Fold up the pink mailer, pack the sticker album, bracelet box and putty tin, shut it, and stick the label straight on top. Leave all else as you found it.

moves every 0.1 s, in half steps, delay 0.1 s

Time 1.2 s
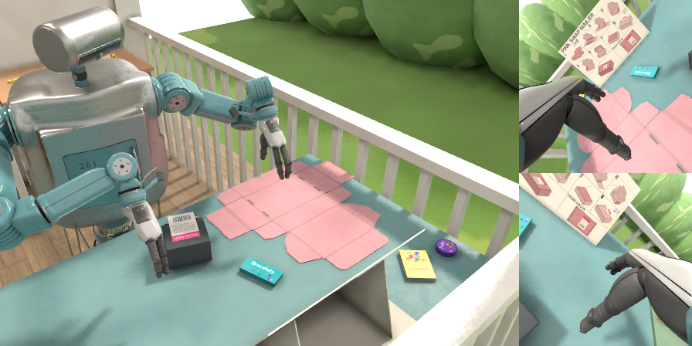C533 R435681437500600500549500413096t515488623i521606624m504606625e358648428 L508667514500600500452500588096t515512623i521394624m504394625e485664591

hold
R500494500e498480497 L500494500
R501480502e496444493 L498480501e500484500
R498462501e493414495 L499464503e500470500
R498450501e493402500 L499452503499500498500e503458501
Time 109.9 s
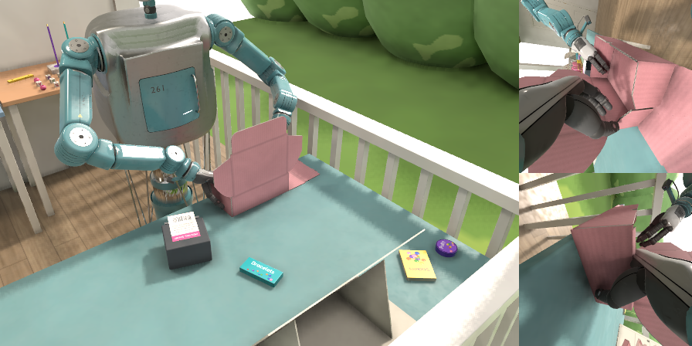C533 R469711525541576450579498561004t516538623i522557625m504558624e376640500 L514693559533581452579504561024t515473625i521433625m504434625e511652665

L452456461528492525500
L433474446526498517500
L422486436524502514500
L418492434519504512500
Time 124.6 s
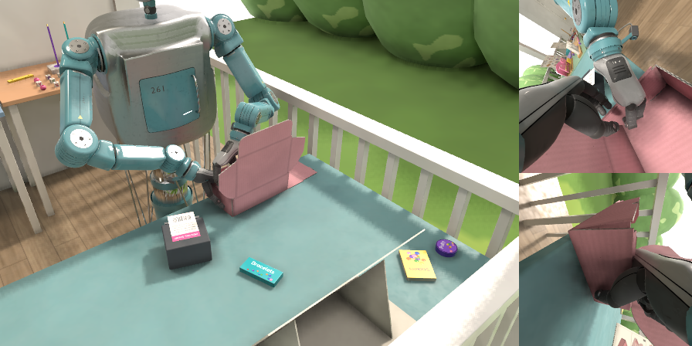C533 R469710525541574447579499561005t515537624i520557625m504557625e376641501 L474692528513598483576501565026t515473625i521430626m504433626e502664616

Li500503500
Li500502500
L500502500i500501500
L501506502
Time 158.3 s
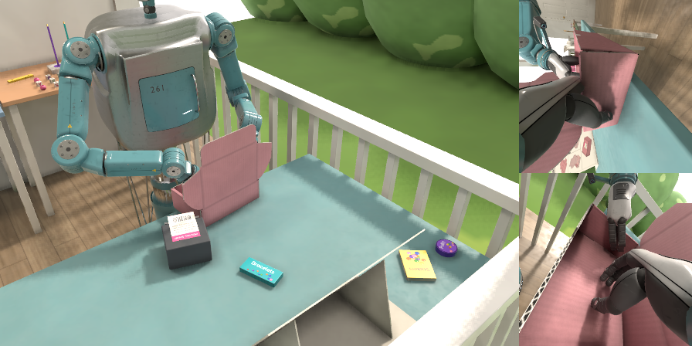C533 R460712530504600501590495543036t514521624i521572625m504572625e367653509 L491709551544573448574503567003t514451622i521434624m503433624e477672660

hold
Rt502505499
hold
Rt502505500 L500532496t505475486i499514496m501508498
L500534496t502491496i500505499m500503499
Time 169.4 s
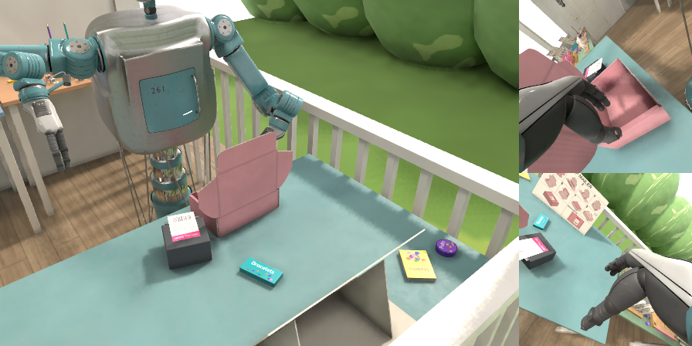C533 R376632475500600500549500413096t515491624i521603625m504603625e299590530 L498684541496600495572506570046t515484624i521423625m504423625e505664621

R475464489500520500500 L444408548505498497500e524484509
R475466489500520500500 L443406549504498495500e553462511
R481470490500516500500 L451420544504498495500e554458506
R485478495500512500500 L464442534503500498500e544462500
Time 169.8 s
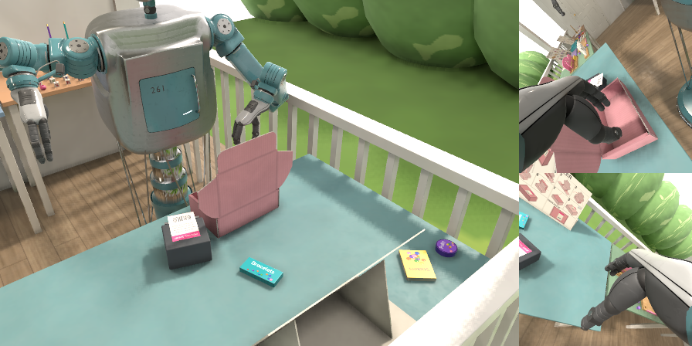C533 R371624473501600500535500407096t515491624i521603625m504603625e299589531 L487665551500600498570501571046t515484624i521423625m504423625e511660623

R494488497 L480468518e525474499
hold
R500500500 L498500501501500502500
hold
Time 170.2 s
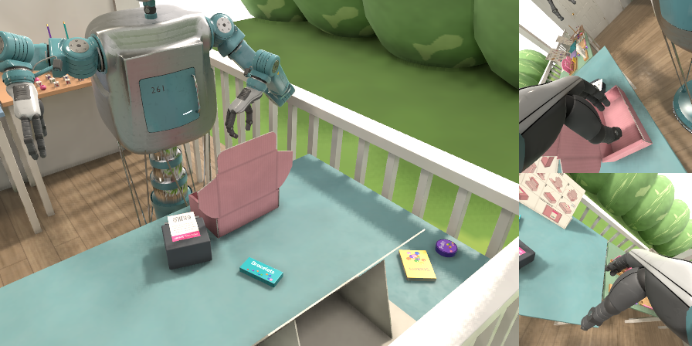C533 R370622472501600500532500405096t515491624i521603625m504603625e299589531 L483659554500600500570500571046t515484624i521423625m504423625e516655623

hold
hold
hold
R499500498
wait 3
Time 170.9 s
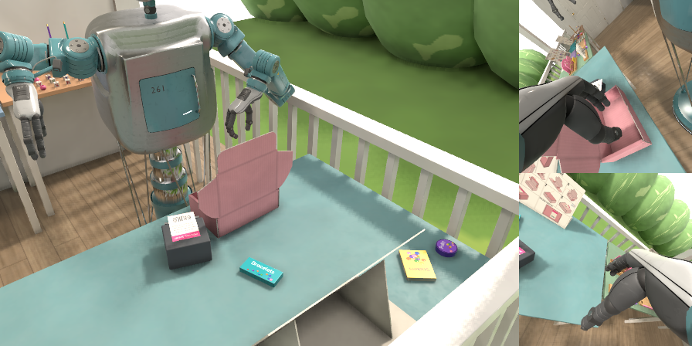C533 R369622472501600500532500405096t515491624i521603625m504603625e299589531 L483659554500600500570500571046t515484624i521423625m504423625e516655623

B501499502
B503499508
B505498516
L502500499 B507497524
B510495533
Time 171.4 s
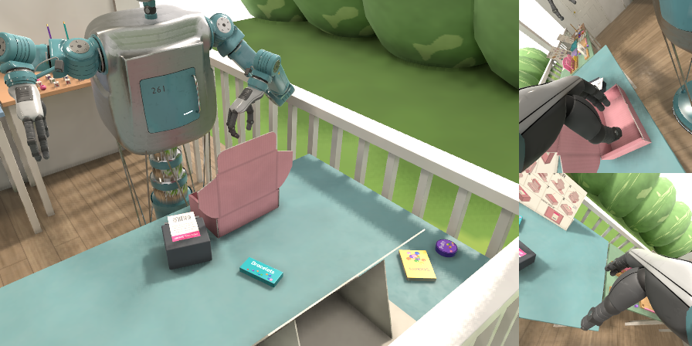C533 R373622470501600500534500406096t515491624i521603625m504603625e301589527 L485659555500600500568500573046t515484624i521423625m504423625e516655624

B512494540
B514494547
B516493554
B519493560
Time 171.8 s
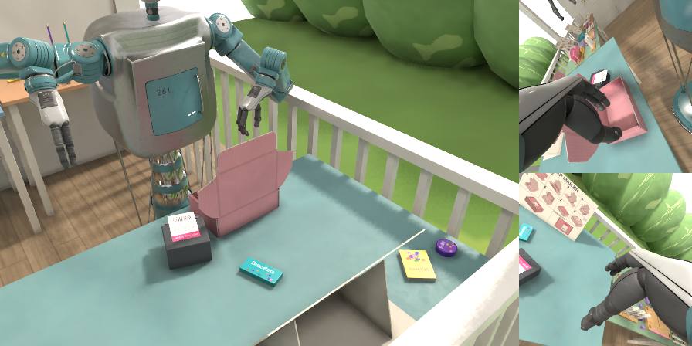C533 R392622462501600500546500411096t515491624i521603625m504603625e313589509 L492659559500600500559500581046t515484624i521423625m504423625e515655632

B520492565
B521491569
R500498500 B522491573
B524491576
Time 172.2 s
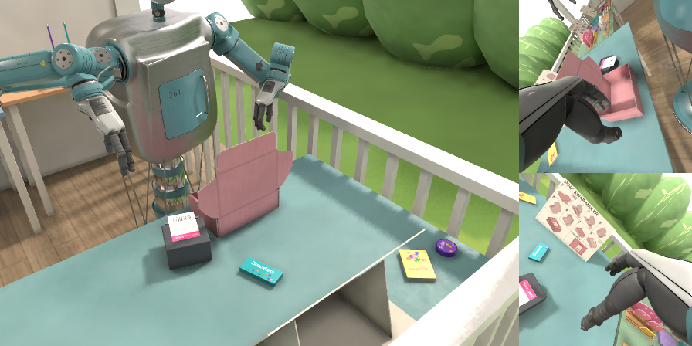C533 R425622453500600500563500422096t515491624i521603625m504603625e339589484 L504659569500600500542500591046t515484624i521423625m504423625e512655645

B524491578
B524491579
R498500501 B524490580
B524490579
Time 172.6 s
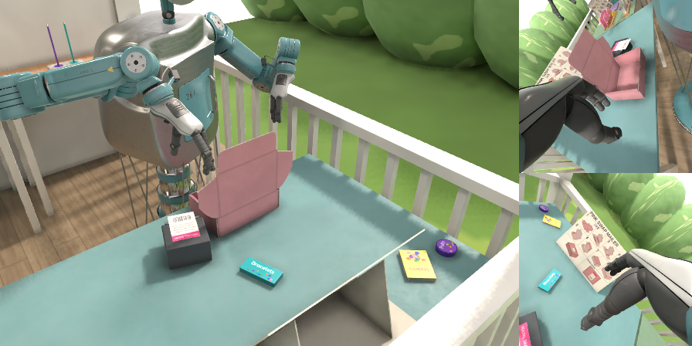C533 R466622451500600500580500439096t515491624i521603625m504603625e375589461 L515659583500600500519500598046t515484624i521423625m504423625e504655659

B524491577
B523491575
B522491572
B521492567
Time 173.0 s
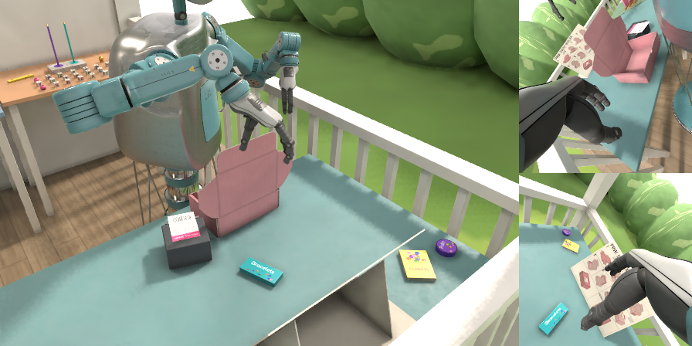C533 R507622460500600500592500460096t515491624i521603625m504603625e416589447 L522659599500600500494500600046t515484624i521423625m504423625e493655670

B519492562
B517493557
B515494551
B513494544
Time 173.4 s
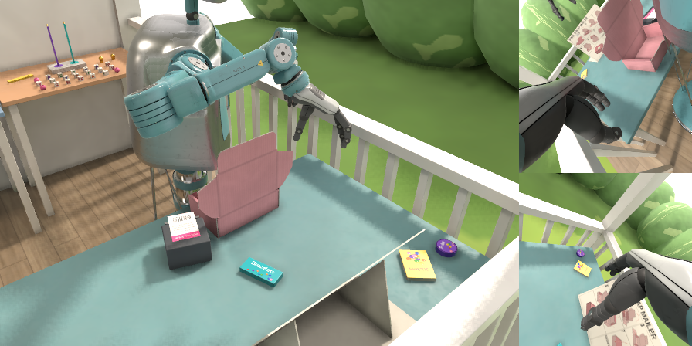C533 R538622474500600500598500479096t515491624i521603625m504603625e451589443 L525659614500600500475500597046t515484624i521423625m504423625e483655677

B511495536
B509496528
B507497521
B504498513
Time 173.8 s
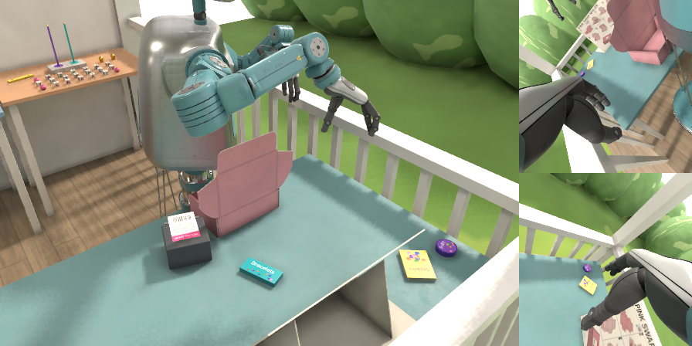C533 R554622485500600500600500491096t515491624i521603625m504603625e472589444 L525659622500600500463500593046t515484624i521423625m504423625e476655681

hold
hold
hold
hold
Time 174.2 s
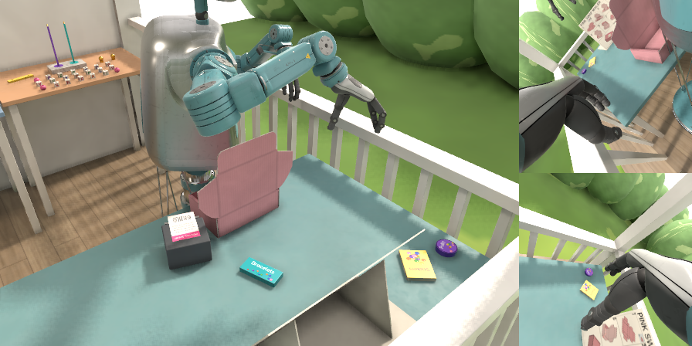C533 R557622487500600500600500493096t515491624i521603625m504603625e476589445 L525659624500600500461500592046t515484624i521423625m504423625e475655681

R503504498
R517522490
R535546480
R552574470
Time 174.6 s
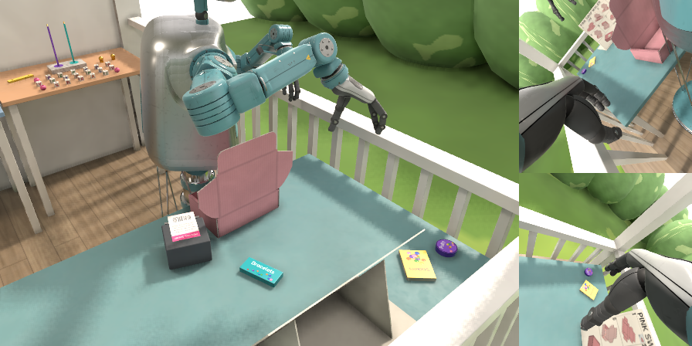C533 R558624486501600500600500493096t515491624i521603625m504603625e476589445 L525659624500600500461500592046t515484624i521423625m504423625e475655681

R566590462
R571598459
R572600457
R572600457
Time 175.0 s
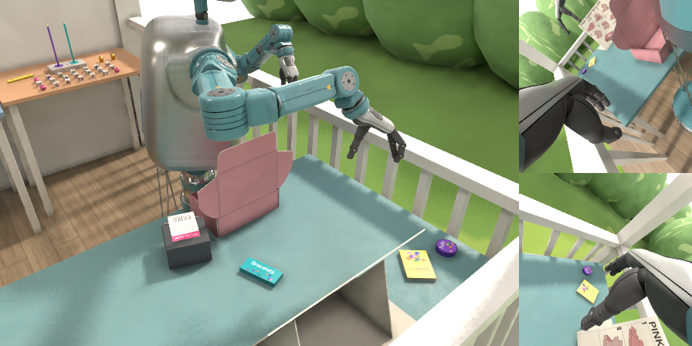C533 R572642479500600501600500493096t515491624i521603625m504603625e483593445 L525659624500600500461500592046t515484624i521423625m504423625e475655681

R573600458
R573600458
R573600458
R571600459499502498500
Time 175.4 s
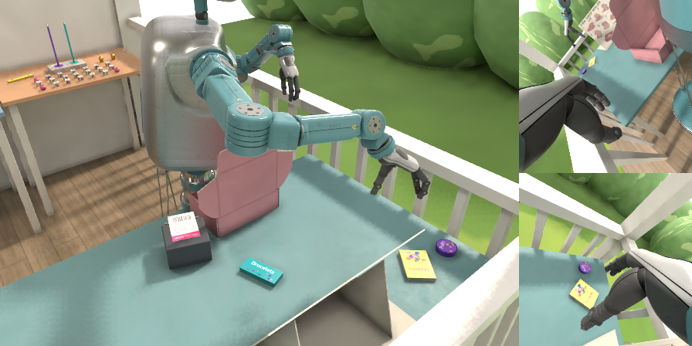C533 R587663470500600501600500493096t515491624i521603625m504603625e495604448 L525659624500600500461500592046t515484624i521423625m504423625e475655681

R567598460
R556596468
R542594476
R524590486
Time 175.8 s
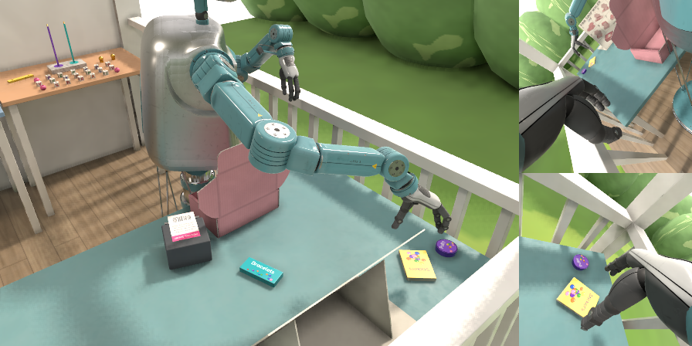C533 R601684462499600501600501493096t515491624i521603625m504603625e507619455 L525659624500600500461500592046t515484624i521423625m504423625e475655681

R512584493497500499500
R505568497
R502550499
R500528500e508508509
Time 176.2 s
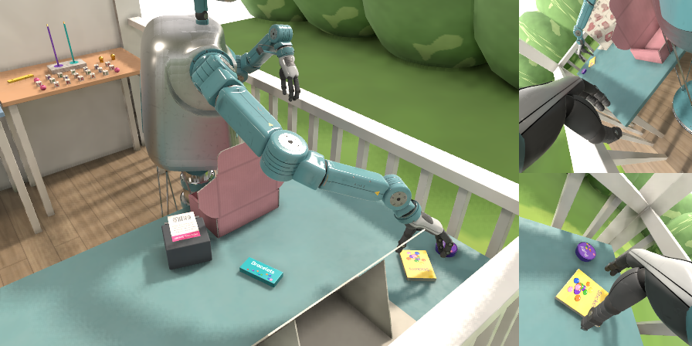C533 R604702460499600500600501493096t515491624i521603625m504603625e513629463 L525659624500600500461500592046t515484624i521423625m504423625e475655681

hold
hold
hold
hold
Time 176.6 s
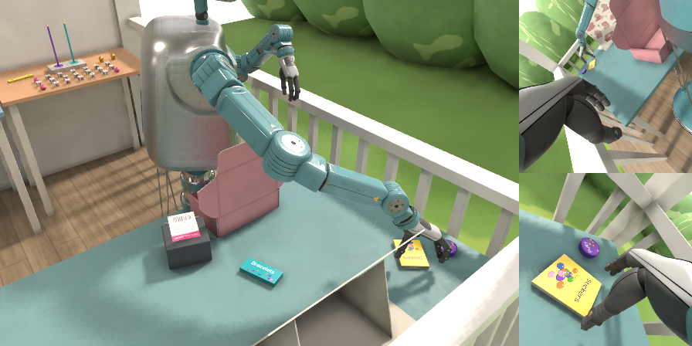C533 R604705460500600500600500493096t515491624i521603625m504603625e514630464 L525659624500600500461500592046t515484624i521423625m504423625e475655681

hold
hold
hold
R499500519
